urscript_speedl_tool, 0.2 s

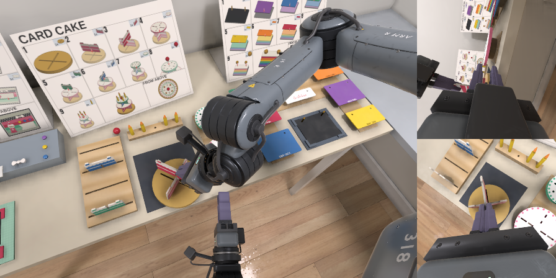R -34 547 221, -50 84 23, 41 0 91, 3. L 70 629 182, -2 0 100, 0 100 0, 20. Base. Camera 646, 4 86 50, 100 -5 0

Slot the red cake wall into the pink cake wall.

speedl(in_tool([-0.014, 0.001, 0.016, 0.00, 0.00, 0.00]), a=5) # right
rq_move(254) # right
speedl(in_tool([0.000, 0.000, 0.000, 0.00, 0.00, 0.00]), a=5) # left
rq_move(201) # left
set_base([0.000, 0.000, 0.00])
